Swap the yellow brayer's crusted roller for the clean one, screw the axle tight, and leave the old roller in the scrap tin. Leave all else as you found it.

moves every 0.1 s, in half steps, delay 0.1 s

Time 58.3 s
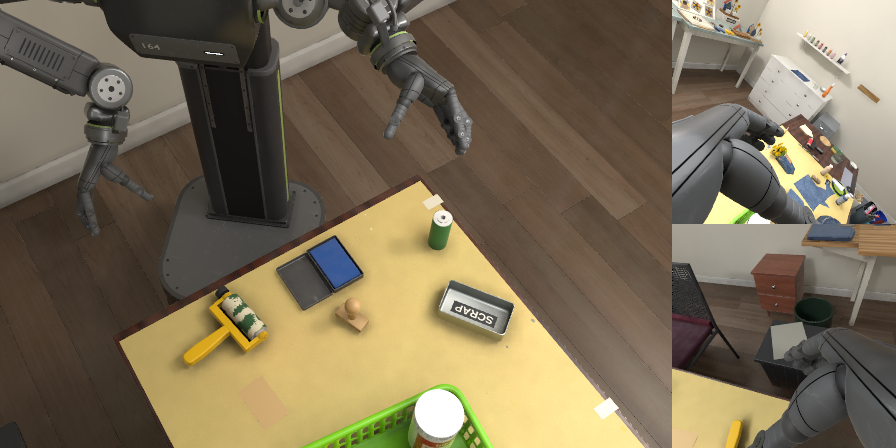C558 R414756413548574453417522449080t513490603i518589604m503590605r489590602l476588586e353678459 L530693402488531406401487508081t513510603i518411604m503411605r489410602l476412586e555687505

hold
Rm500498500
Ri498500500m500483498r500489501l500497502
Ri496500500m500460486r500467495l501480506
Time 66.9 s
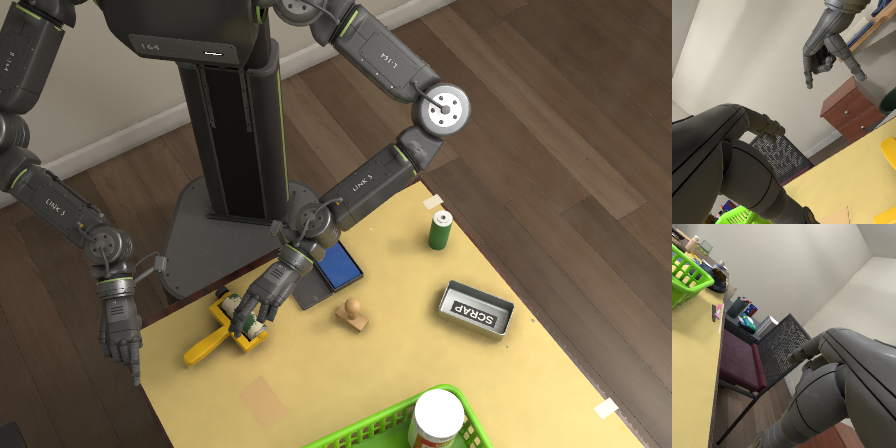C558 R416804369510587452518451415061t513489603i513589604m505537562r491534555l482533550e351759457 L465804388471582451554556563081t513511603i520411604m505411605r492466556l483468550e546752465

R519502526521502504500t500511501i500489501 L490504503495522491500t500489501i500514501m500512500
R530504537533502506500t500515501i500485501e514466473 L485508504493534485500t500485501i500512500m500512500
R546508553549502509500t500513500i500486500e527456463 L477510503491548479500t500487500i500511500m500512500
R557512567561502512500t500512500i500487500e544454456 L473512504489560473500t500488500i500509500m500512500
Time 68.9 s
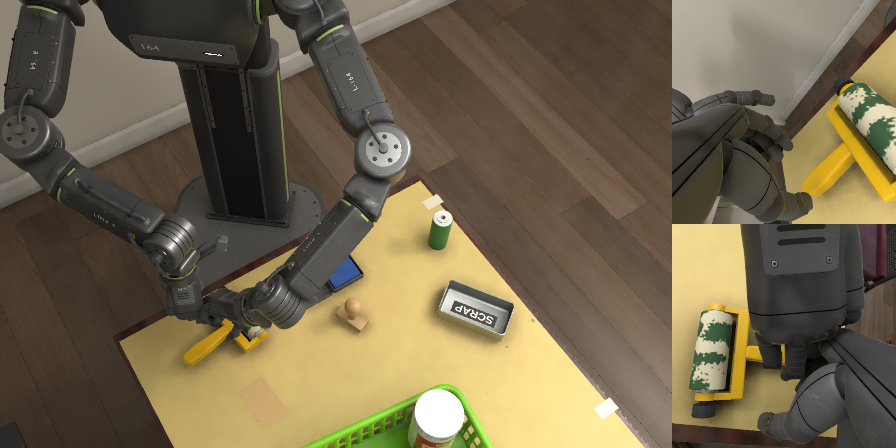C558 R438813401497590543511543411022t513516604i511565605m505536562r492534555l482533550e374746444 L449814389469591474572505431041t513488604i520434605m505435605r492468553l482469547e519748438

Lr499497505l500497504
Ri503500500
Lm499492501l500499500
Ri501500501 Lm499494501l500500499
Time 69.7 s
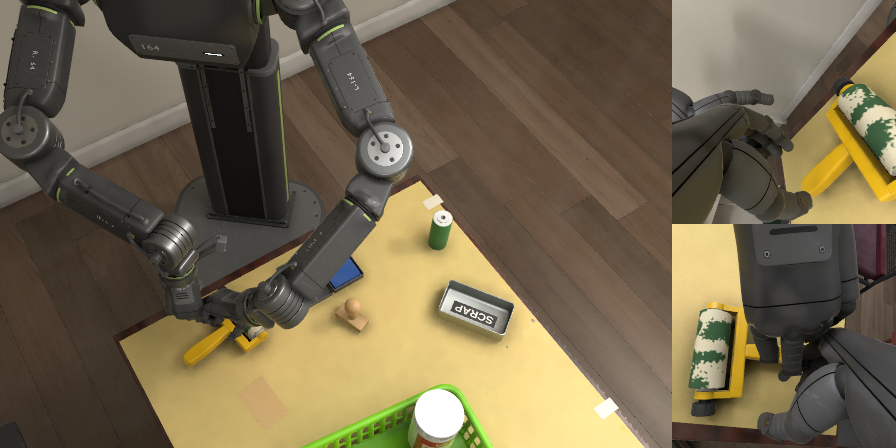C558 R438813402496590544511544411022t513516604i513564606m505536562r492534555l482533550e373746444 L449814389469591474574506433042t513487604i520434605m506430606r491466557l482466550e520748439

R430496516497492503500i500499500 Lm499500500r500499500
R421496518497492503500 L497498503m500505499r500500499
R427496518498492501500i499499500 Lm501506499
R440496515
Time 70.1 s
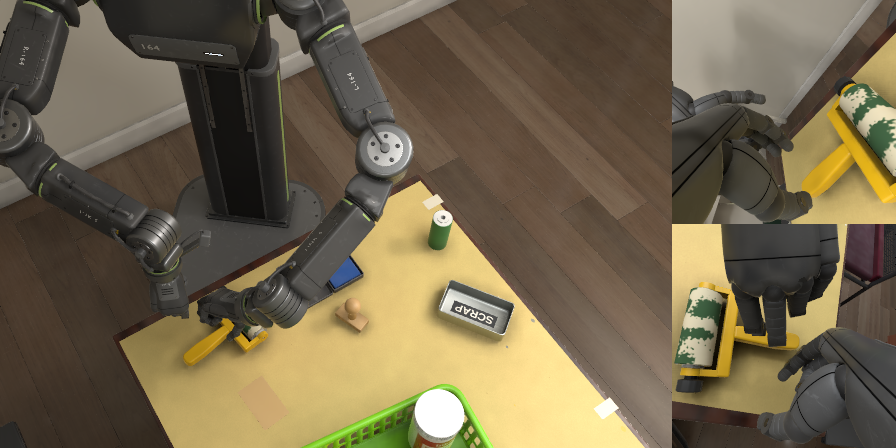C558 R429812403494591542514542410021t513516604i514563606m505536562r492534555l482533550e365743444 L449814389469591474574506434042t513487604i520434605m505429606r491465557l482467551e520748438

R460496512 Lr500501499
hold
R490498503
hold
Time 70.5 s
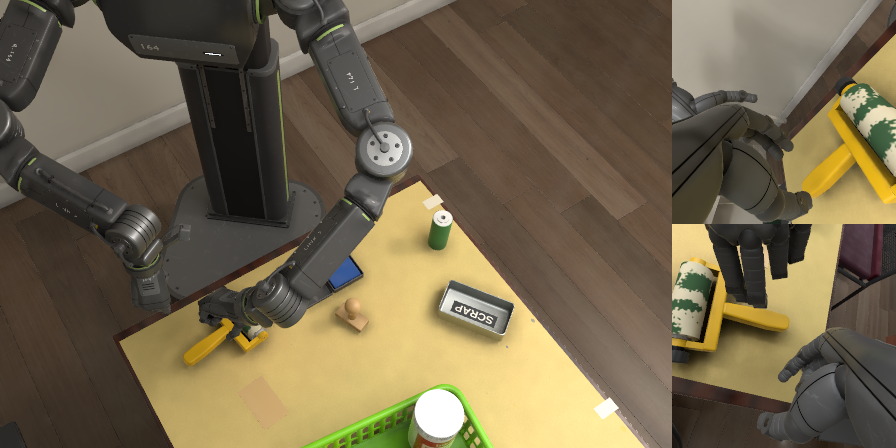C558 R422812405492591541516542411021t513516604i513563606m505536562r492534555l482533550e358742446 L449814389469591474575506434040t513487604i520434605m506434606r491466556l482467550e520748438

hold
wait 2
Le494482489
Le492462481
Le488450476
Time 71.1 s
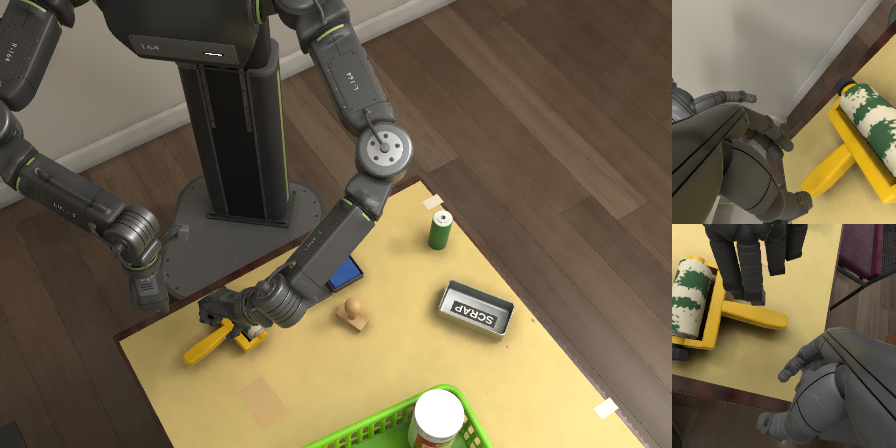C558 R421812405492591542516542411021t513516604i513563606m505536562r492534555l482533550e358742446 L449814390469591474575506434040t513487604i520434605m506434606r491466556l482467550e520748438

Le484446474
L500498503e481442474
Le476442473
Le477452478
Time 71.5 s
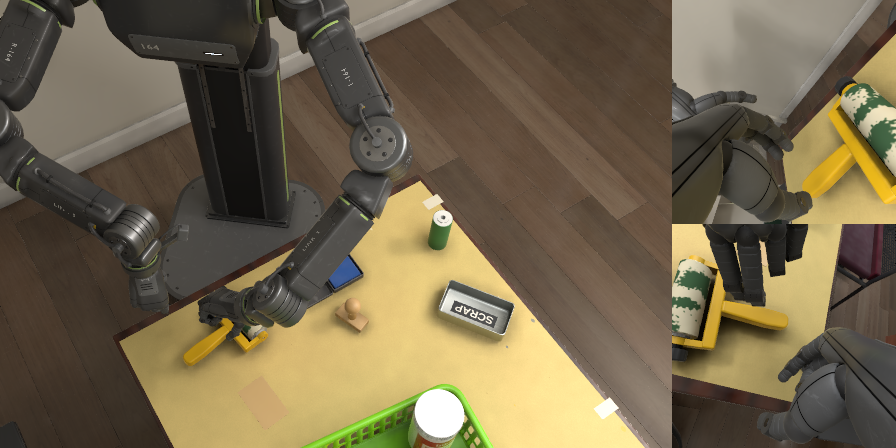C558 R421812405492591542516542411021t513516604i513563606m505536562r492534555l482533550e358742446 L449814390469591474575506434040t513487604i520434605m506434606r491466556l482467550e519740435

hold
hold
hold
hold
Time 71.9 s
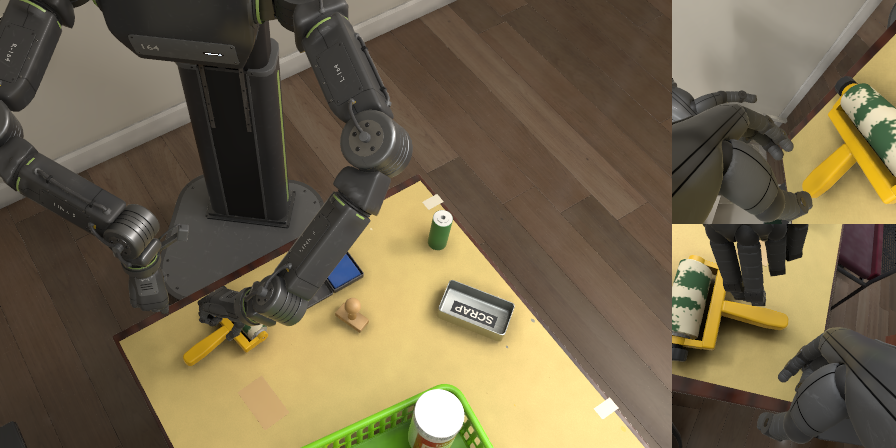C558 R421812405492591542516542411021t513516604i513563606m505536562r492534555l482533550e358742446 L449814390469591474575506434040t513487604i520434605m506434606r491466556l482467550e516734432

hold
L498500501t500501500i500499500
L495508504499502498500
L491518505497504497500
L482540507496508493500
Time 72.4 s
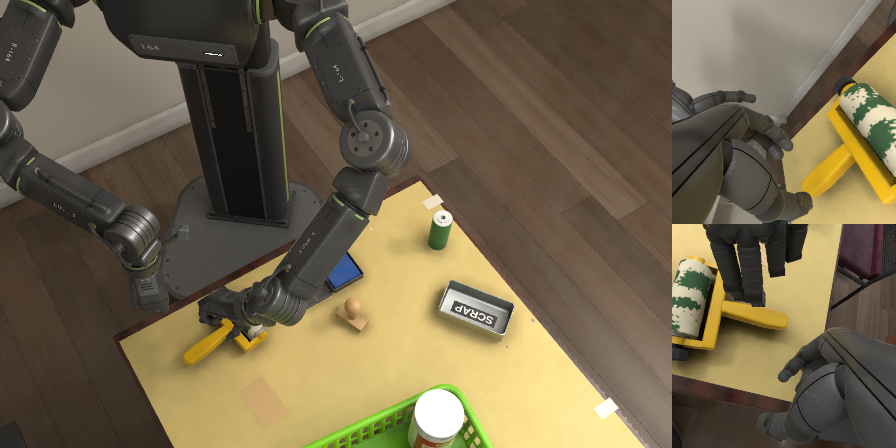C558 R421812405492591542516542411021t513516604i513563606m505536562r492534555l482533550e358742446 L448814390469591474574506433041t513488604i520434605m506434606r491466556l482467550e516734432

L475560507497512490500
L471574508496514488500
L472576507497512490500
L479568506496508493500
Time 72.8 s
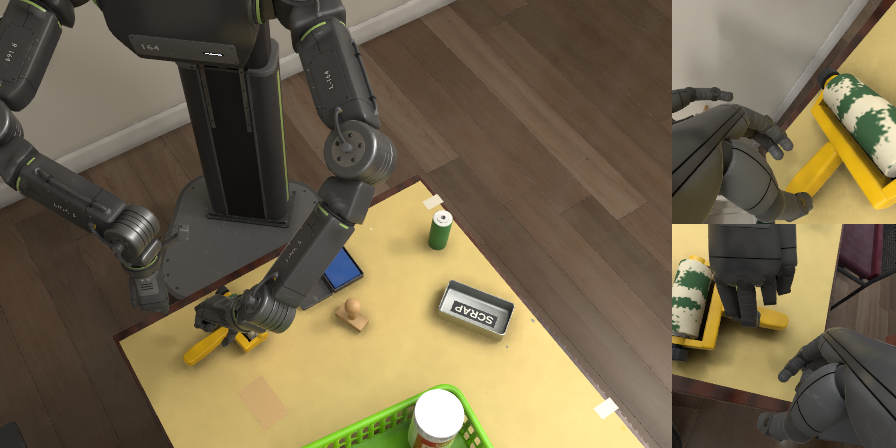C558 R421812405492591542516542411021t513516604i513563606m505536562r492534555l482533550e358742446 L445823390472592474570501429041t513488604i520434605m506434606r491466556l482467550e510738431

L487556506
L494538505497502497500
L498524504499502498500
L500514503
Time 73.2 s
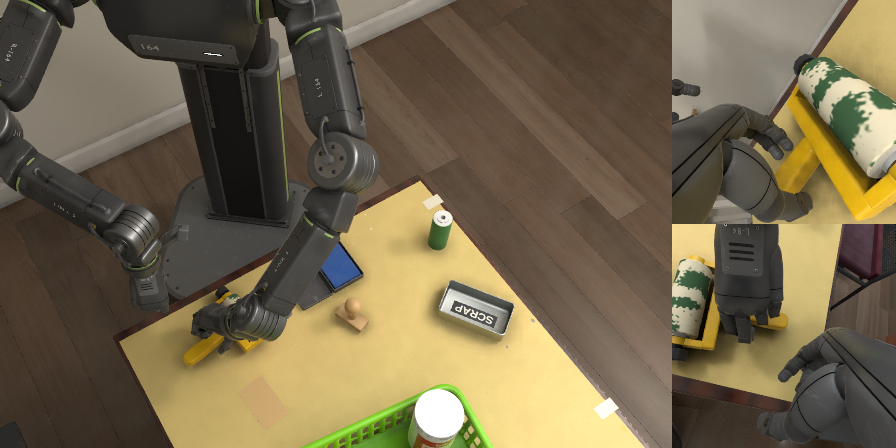C558 R421812405492591542516542411021t513516604i513563606m505536562r492534555l482533550e358742446 L443832391474593474569499427041t513488604i520434605m506434606r491466556l482467550e504744431

hold
hold
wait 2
Lt500497500i500503500m500504499
Lt500492500i500508500m500509499
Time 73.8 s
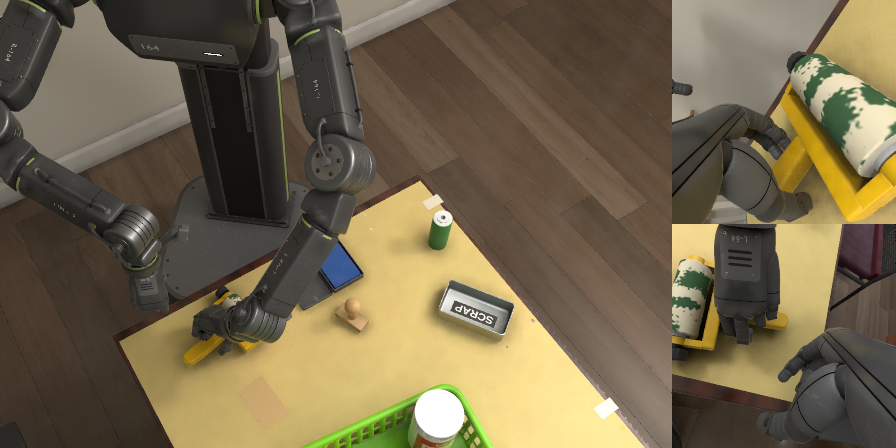C558 R421812405492591542516542411021t513516604i513563606m505536562r492534555l482533550e358742446 L443833391474593474568499427041t513488604i520434605m506434606r491466556l482467550e502746431

Lt500488500i500512500m500512500
Lt500489500i500512500m500511500
Lt500491500i500505500m500505500
Lt500501500i500502500m500501500
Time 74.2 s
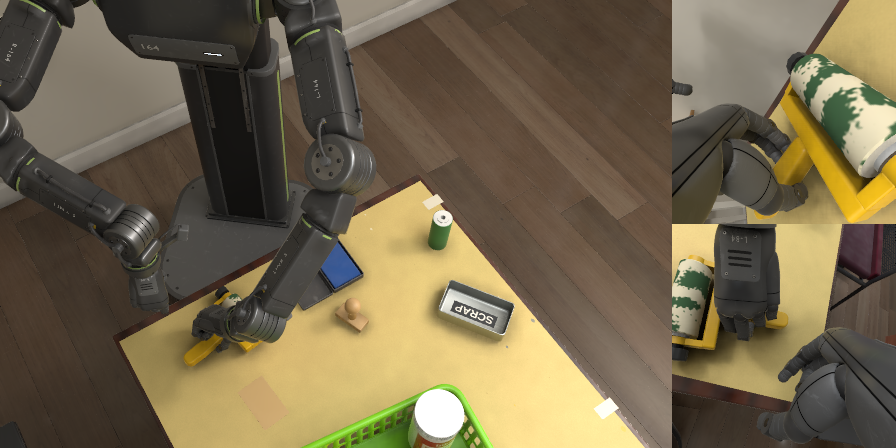C558 R421812405492591542516542411021t513516604i513563606m505536562r492534555l482533550e358742446 L443833391474593474568499427021t513478604i520444605m506444606r491466556l482467550e502746431

Lt501490497i499504499m499506498r500500498l501500499
Lt502479492i498510497m499512495l501500498
Lt503470488i498514495m499515493r500500497
Lt503472488l501500498
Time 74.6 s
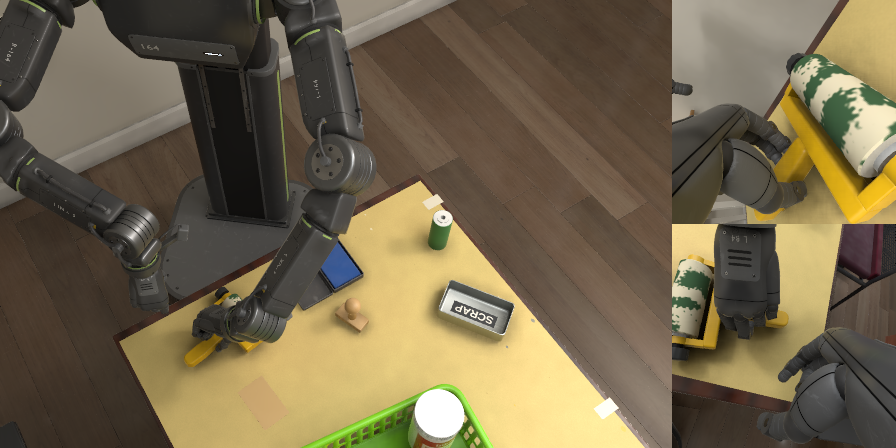C558 R421812405492591542516542411021t513516604i513563606m505536562r492534555l482533550e358742446 L443833391474593474568499427019t513477604i520446605m505445606r491466555l482467550e502746431

Lt503471488i498515495m499517493r500500498l501500498
Lr500500498
Lr500500498l500500498
hold
Lt503470487r500500498l500500498
